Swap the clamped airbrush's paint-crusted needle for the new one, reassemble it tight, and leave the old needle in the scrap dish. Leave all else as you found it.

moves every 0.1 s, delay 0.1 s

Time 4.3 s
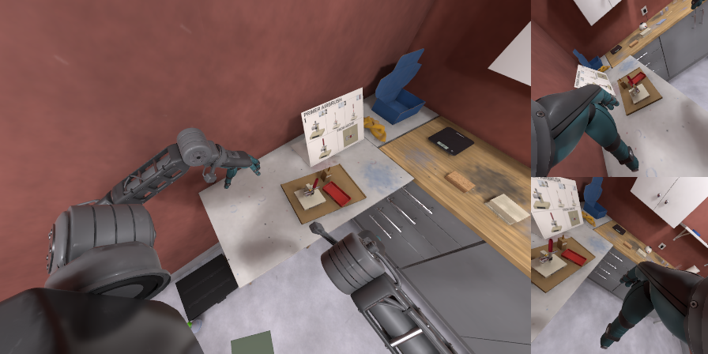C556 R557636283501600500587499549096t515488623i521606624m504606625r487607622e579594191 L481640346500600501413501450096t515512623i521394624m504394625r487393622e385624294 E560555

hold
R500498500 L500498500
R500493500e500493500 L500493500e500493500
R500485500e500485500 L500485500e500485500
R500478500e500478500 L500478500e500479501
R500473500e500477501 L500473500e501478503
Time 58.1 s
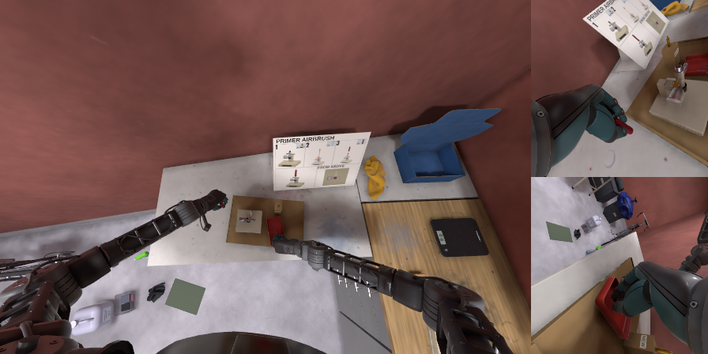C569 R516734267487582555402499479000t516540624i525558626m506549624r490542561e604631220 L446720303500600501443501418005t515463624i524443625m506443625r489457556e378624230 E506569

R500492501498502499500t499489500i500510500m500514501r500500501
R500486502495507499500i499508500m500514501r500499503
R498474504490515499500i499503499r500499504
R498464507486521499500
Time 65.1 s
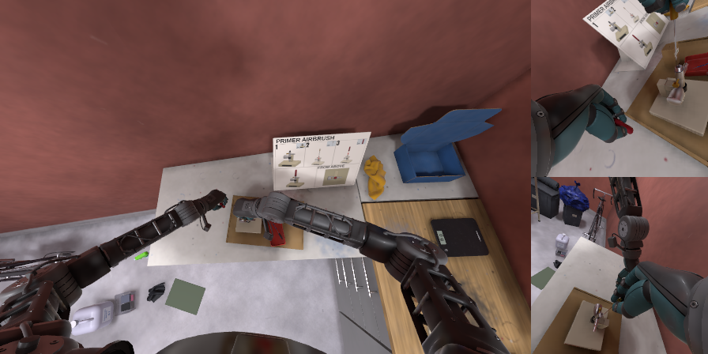C569 R481689285500600500403499526000t515539624i524552626m506550625r490542561e587627246 L446720303500600501443501418006t515463624i524442624m506443625r489457556e377624230 E506569

R499502499
hold
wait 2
R501501499
R501502500
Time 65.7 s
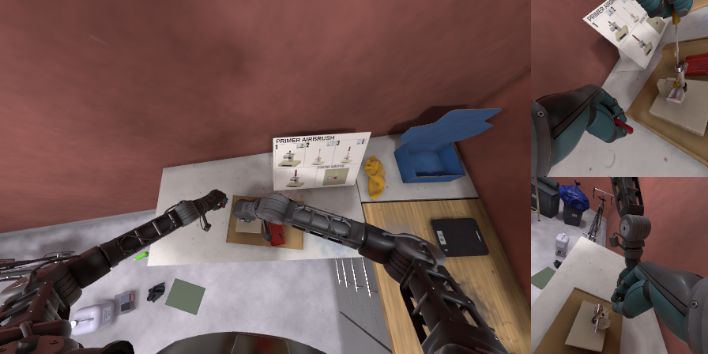C569 R480690284500600501403499526000t515539624i524552626m506550625r490542561e586628246 L446720303500600501443501418006t515463624i524442624m506443625r489457556e377624230 E506569

R501504500
R500505500
R500507500
R501508501
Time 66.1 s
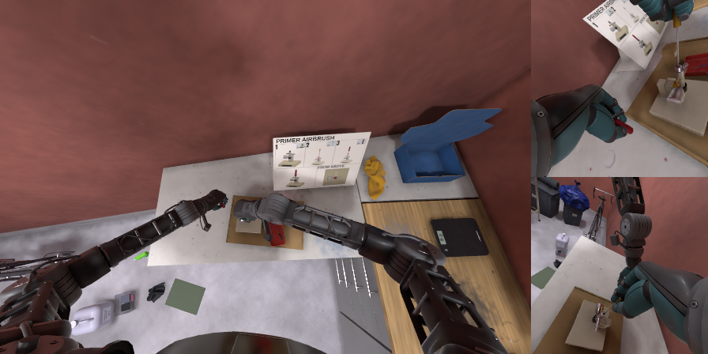C569 R481691284499600501403499526000t515539624i524552626m506550625r490542561e586628245 L446720303500600501443501418006t515463624i524442624m506443625r489457556e377624230 E506569

R501511502
R501513502
R501514502
R501515502
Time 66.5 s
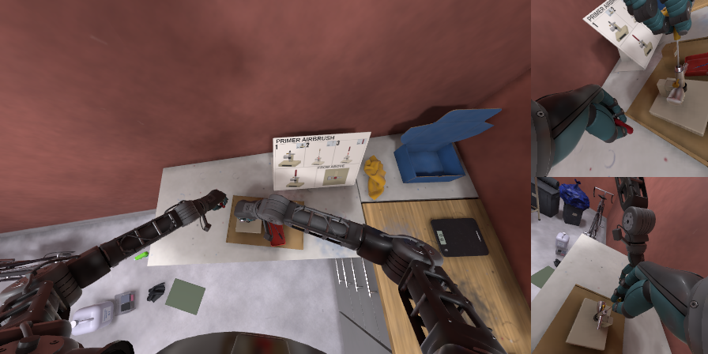C569 R481695285500600500403499526000t515539624i524552626m506550625r490542561e585629245 L446720303500600501443501418006t515463624i524442624m506443625r489457556e377624230 E506569

R501517501
R500518500
R500517500
R500514500
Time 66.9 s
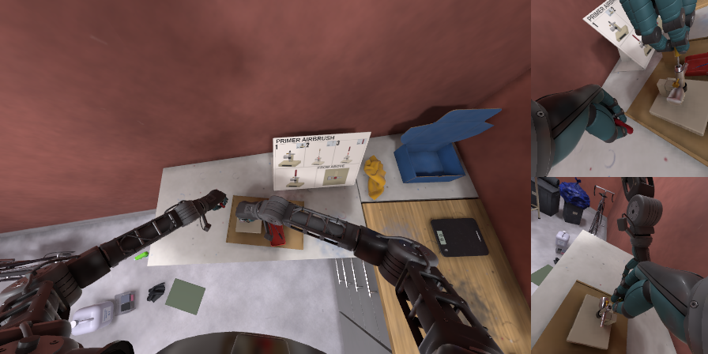C569 R481702285499600501403499526000t515539624i524552626m506550625r490542561e583630244 L446720303500600501443501418006t515463624i524442624m506443625r489457556e378624230 E506569

R501510500
R501506500
hold
hold
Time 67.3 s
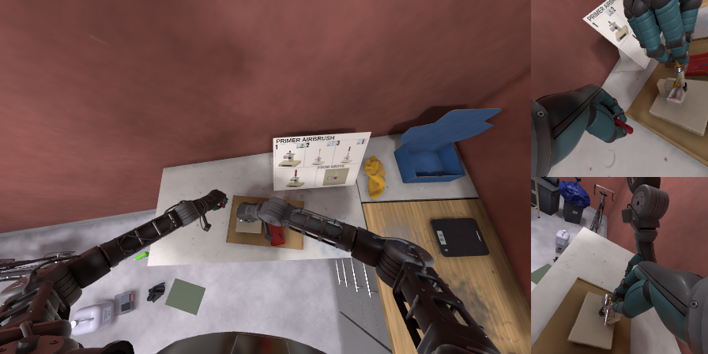C569 R481706285499600500403499526000t515540624i524552626m506550625r490542561e582631243 L446720303500600501443501418006t515463624i524442624m506443625r489457556e378624230 E506569

hold
R500500500500499500500t500502499i499498499m500500499
R500499500500498500500t500497500i500504500m500506501r500499502
R500498500500498500500t500490501i501511501m500513501r500499505
Rt500489501i501513501m500514501
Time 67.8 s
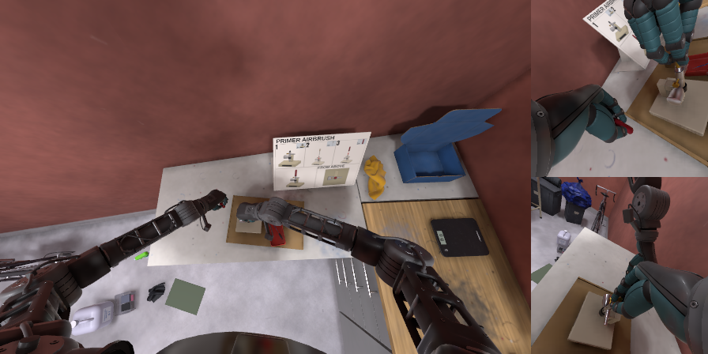C569 R481706285499600501403499524000t515539624i524555626m506553625r490541562e582631244 L446720303500600501443501418006t515463624i524442624m506443625r489457556e378624230 E506569

R500497499i499510499m500512500
R500495500i499503499m500505500e502497503
R500488500500501500500m500501500e504496503
R501482501500503500500e507496501 L500497500
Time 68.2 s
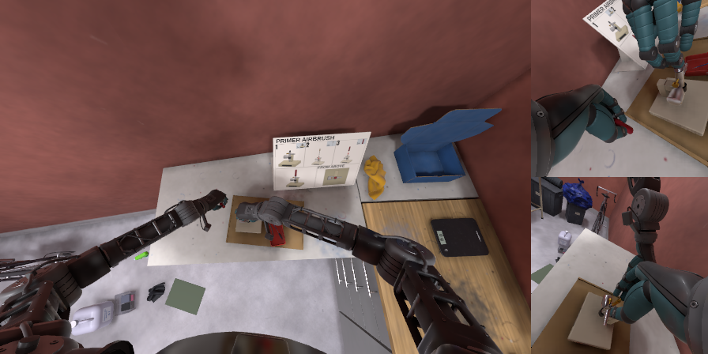C569 R481705285499600500403499524022t515529625i524566626m506566625r490541566e583630244 L446720303500600501443501418006t515463624i524442624m506443625r489457556e377624230 E506569

R505478502500506500500 L502489499t501488496i498506498m500506497
R511477505500509500500 L503480499
R523483510500518500500 L505467498500501500500
R535492515500526500500 L506458496500502500500
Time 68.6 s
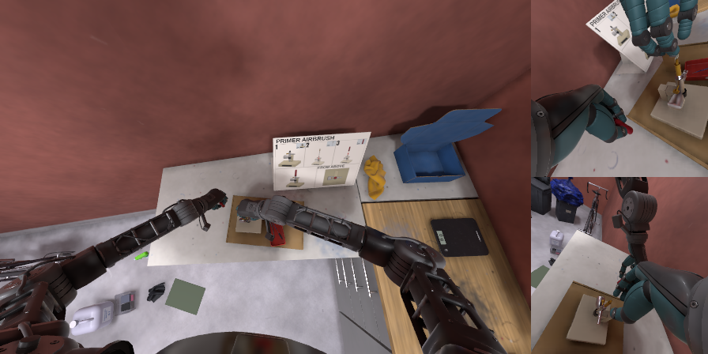C569 R484696287499600501406499534022t515529625i524565626m506565625r490541566e587629244 L447714303500600501443501418006t515463624i523442625m506443625r489457556e376622229 E506569

R541504516499531500500 L507452495500502500500
R541512517500531500500 L508453495500502500500
R537522515500529499500 L512460493500503500500
R533529514500526499500 L518470490500505500500
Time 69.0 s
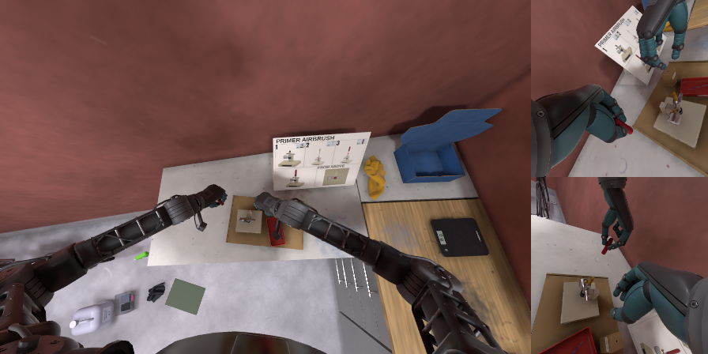C569 R501698293499600501428499569022t515529625i524565626m506565625r490541566e594632232 L450695301500600501441501419006t515463624i523442625m506443625r489457556e370614230 E506569

R529531512500523500500 L526483486500507500500
R526529511500520500500 L532494483500508500500e508509506
R520523508500515499500 L536500480499509500500
R513515506501510499500 L535501481500509500500
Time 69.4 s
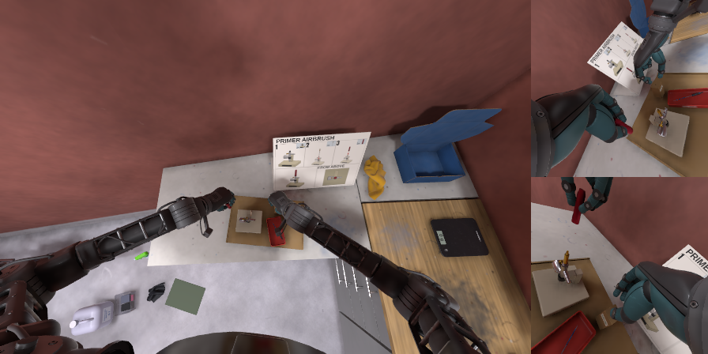C569 R512710298500600500453500588022t515529625i524565626m506565625r490541566e593637222 L462689295500600501433501426006t515463624i523442625m506443625r489457556e370615231 E506569

R506507503501505500500 L534502481500508500500
L531503482500508499500
L524502487500506499500
L515501492500504500500
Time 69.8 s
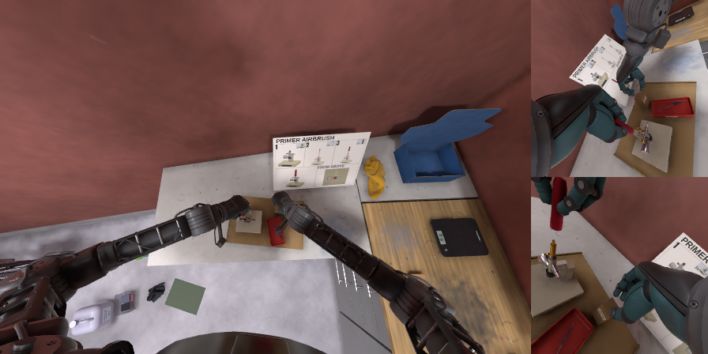C569 R515712299500600501459499591022t515529625i524565626m506565625r490541566e591638220 L475690287501600501425501434006t515463624i523442625m506443625r489457556e376621233 E506569

L508500495
hold
hold
hold
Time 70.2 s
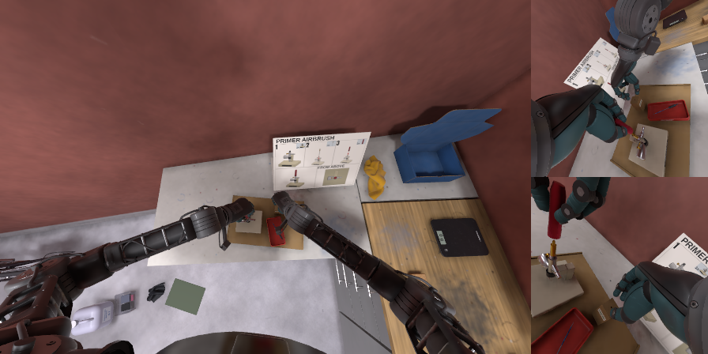C569 R515712299500600501459499591022t515529625i524565626m506565625r490541566e591638220 L478691286500600501423501436006t515463624i523442625m506443625r489457556e378623233 E506569

R500495499 L499501500
R502490498500499500500 L499503501
R509484495500498500500 L498505501
R517479491500496500500e527486498 L499506501
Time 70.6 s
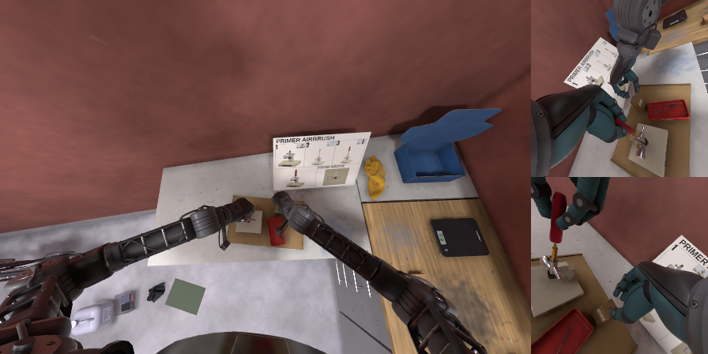C569 R515710298500600501458499591022t515529625i524565626m506565625r490541566e592638219 L477691286500600501423501436006t515463624i523442625m506443625r489457556e378623233 E506569

R527477484500493500500 L498507501
R534477479500491500500 L499508501
R538478475500490500500 L500509500
R539479474499490500500 L500510499
